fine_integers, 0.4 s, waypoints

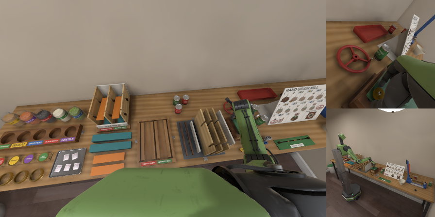R 474 -503 130, -5 -2 -100, 37 -93 0, 19, tips 15 23 125, 15 71 125, 6 43 74, -10 40 67. Base. Head 0 58. Camera 119 0 803, 53 0 -85, 0 -100 0
47396,-50300,13010,30760,5918,-836,1930,1468,2272,12480,1488,7085,12514,644,4319,7437,-977,4023,6656,0,0,0,3,10110

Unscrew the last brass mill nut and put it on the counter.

47356,-50343,13009,30751,5929,-848,1124,1468,2616,12423,1497,6432,12522,560,4323,7399,-977,4025,6683,0,0,-1,4,10106
